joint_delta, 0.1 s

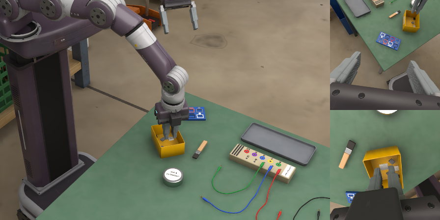R joints -17 78 -5 62 7 49 43, 550 -20 77, -10 6 -99, -51 -86 0, 16. L joints 49 14 25 138 97 42 2, 330 275 241, 57 -34 -74, -53 -85 -2, 94. Torso joints 838. Camera 1389 -1011 1204, -51 59 -62, 74 67 2

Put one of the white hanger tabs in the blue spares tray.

R484492505511505494525497 L501500500500499500500500
